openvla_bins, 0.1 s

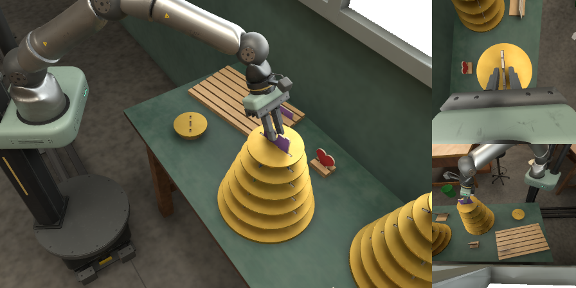R 152 -28 1009, 31 85 43, -75 50 -44, 20. Base. Camera 1054, 0 -65 -76

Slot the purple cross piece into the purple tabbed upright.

129 121 122 127 128 128 47 128 128 128
